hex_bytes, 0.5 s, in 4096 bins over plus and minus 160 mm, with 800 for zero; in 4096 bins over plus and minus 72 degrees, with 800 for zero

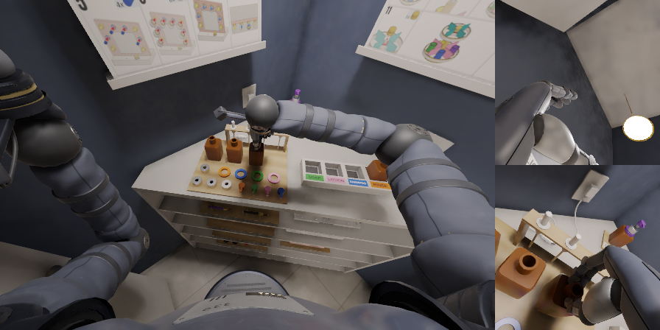R 33 413 423, 0 100 0, 16 0 99, 18, tips 15 30 124, 24 63 125, 6 63 125, -10 40 62, -21 39 56. L -232 -43 208, 62 -70 35, 67 71 23, 96, tips 15 12 123, 21 -106 124, 4 -106 125, -13 -107 122, -28 -104 102. Camera 1392, 0 78 62, 100 0 0

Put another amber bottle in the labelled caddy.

6707E9638800800800F7C80080080080080080080080080080280A7D57FB8017DB800800800800800800000800800800800800800800800800800800800800800800
